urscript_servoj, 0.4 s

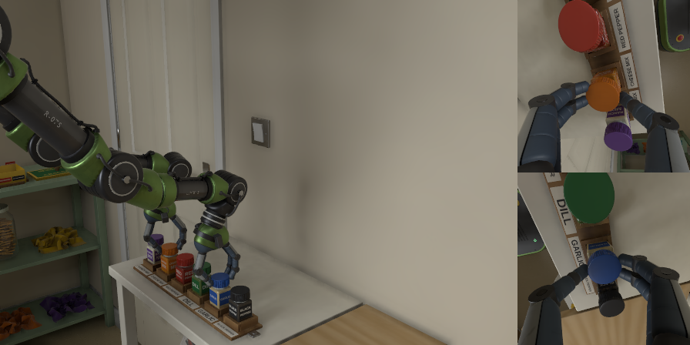R joints -9 35 44 7 -108 15, 613 -129 951, 17 -2 -99, 98 -8 17, 39, tips 0 -28 144, 12 28 146, -12 28 146. L joints -11 35 44 -7 -108 -14, 614 128 951, 15 -7 -99, -90 40 -17, 39, tips 0 28 144, 12 -28 146, -12 -28 146. Torso joints 832. Base. Camera -120 -1217 1596, 60 75 -27, 78 -62 -1
servoj([-0.1603, 0.6067, 0.7649, 0.1202, -1.8892, 0.2553]) # right
rq_move(176) # right
set_thumb([0.000, -0.028, 0.144]) # right
set_index([0.012, 0.028, 0.146]) # right
set_middle([-0.012, 0.028, 0.146]) # right
servoj([-0.1838, 0.6074, 0.7649, -0.1149, -1.8876, -0.2391]) # left
rq_move(176) # left
set_thumb([0.000, 0.028, 0.144]) # left
set_index([0.012, -0.028, 0.146]) # left
set_middle([-0.012, -0.028, 0.146]) # left
set_torso([0.832])
set_base([0.000, 0.000, 0.0000])

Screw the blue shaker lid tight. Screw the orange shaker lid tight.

servoj([-0.1119, 0.5146, 0.9092, 0.5154, -1.5860, 1.2655]) # right
rq_move(206) # right
set_thumb([0.000, -0.015, 0.142]) # right
set_index([0.012, 0.018, 0.144]) # right
set_middle([-0.012, 0.018, 0.144]) # right
servoj([-0.2321, 0.5221, 0.8974, -0.5113, -1.5880, -1.2506]) # left
rq_move(206) # left
set_thumb([0.000, 0.015, 0.142]) # left
set_index([0.012, -0.017, 0.144]) # left
set_middle([-0.012, -0.018, 0.144]) # left
set_base([0.000, 0.000, -0.0004])
